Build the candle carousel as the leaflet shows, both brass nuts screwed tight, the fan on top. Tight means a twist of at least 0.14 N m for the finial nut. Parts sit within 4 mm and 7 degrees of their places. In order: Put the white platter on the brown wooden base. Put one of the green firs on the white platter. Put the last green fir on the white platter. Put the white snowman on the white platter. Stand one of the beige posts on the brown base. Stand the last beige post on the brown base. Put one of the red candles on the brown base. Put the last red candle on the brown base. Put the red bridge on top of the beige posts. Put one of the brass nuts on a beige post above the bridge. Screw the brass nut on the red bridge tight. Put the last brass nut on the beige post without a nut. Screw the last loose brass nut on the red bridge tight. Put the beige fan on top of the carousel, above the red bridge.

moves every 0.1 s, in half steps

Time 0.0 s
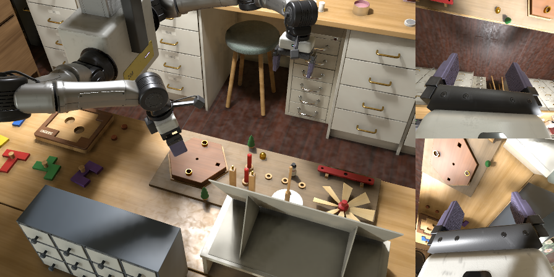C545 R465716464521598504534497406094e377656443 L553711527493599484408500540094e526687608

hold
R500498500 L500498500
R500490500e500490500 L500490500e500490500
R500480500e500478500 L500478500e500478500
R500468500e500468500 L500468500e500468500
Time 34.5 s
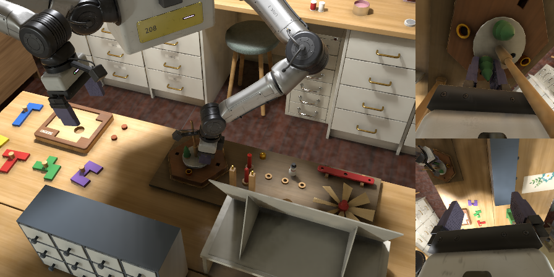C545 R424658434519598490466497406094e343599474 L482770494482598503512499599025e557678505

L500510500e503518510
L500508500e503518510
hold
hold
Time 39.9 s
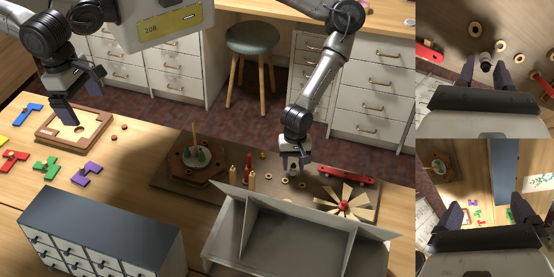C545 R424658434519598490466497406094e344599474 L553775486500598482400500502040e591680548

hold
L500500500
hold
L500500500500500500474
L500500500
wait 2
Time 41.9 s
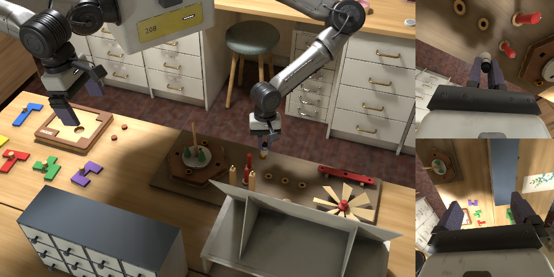C545 R424658434519598490466497406094e343599474 L528762500500598482400500502017e591681547

L394488537502502501500
L391488527
L389488522e442550440
L390490520e432550438
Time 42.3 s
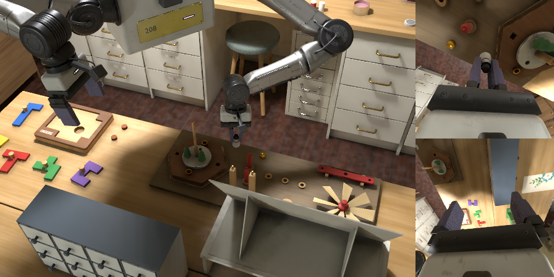C545 R424658434519598490466497406094e344599474 L505760507500598483400500503017e581691537

L389492516e423552439
L391494512e415552442
L404504506e421546453
L426512502e435536467
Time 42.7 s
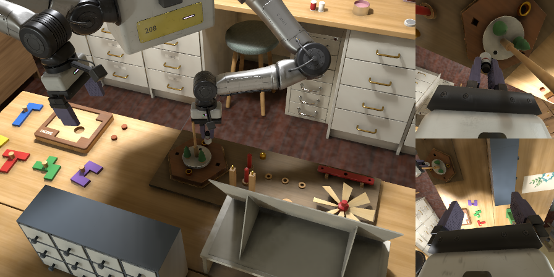C545 R424658434519598490466497406094e344598474 L485759510500599483400500503017e564702525

L460518500
L485520501
L500514500
L500508500
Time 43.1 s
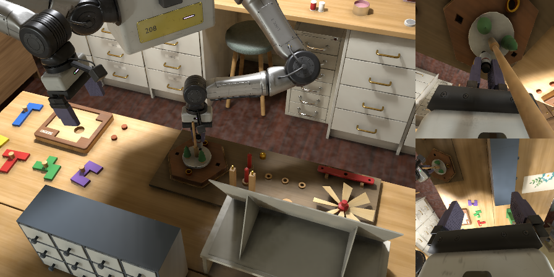C545 R424658434519598490466497406094e344599474 L478762510500599483400500503017e559705524

L500504500
hold
hold
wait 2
L503504499
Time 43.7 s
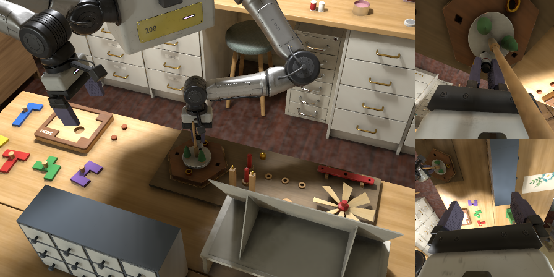C545 R424658434519598490466497406094e343599474 L478763510500599483400500503017e559706524

L505508498
L504508500
L502506501
L502506501
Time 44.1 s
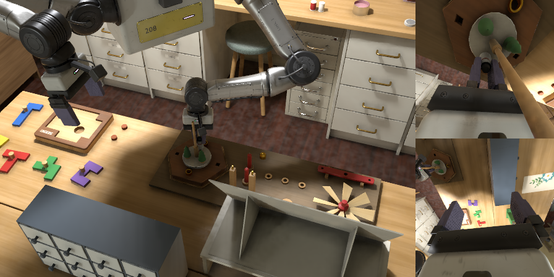C545 R424658434519598490466497406094e343599474 L478765509499599483400500503017e559706525

L502508501
L500510500
L500512500
hold
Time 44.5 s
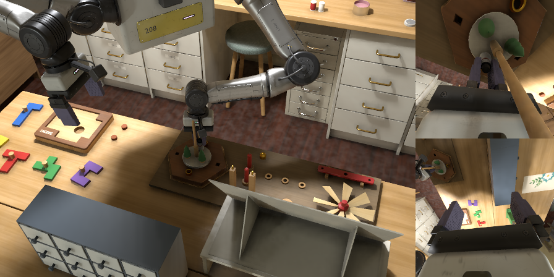C545 R424658434519598490466497406094e343599474 L479767509500599483400500503017e559707525

L500502500
hold
hold
L500500500500500500519
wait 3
